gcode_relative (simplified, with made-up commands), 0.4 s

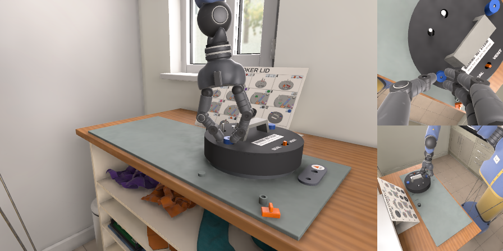R 690 -257 103, 11 -9 -99, 72 -68 14, 15, tips 0 -19 177, 15 19 178, -15 18 178. Base. Camera 362 -701 278, 43 86 -27, 89 -45 -1

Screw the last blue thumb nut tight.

G91 G1 X2.5 Y0.3 Z-0.7 A3.2 B3.0 C-43.2 S12.2
M100 (thumb) 0.0 1.3 -1.0
M100 (index) 0.0 0.3 -0.4
M100 (middle) 0.0 -1.1 -0.5
